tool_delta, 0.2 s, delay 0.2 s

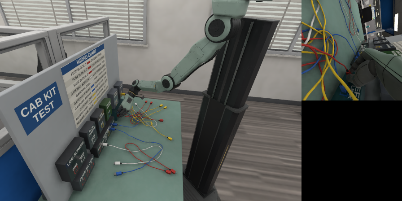R -205 763 1005, -60 80 1, -2 0 -100, 0, tips 22 43 148, 21 70 151, 8 54 75, -13 52 67. Base. Camera 816, 2 53 85, 100 -4 0

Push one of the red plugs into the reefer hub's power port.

R491498508499500498501t503538482i508461480m500500500r500500500 B500500500
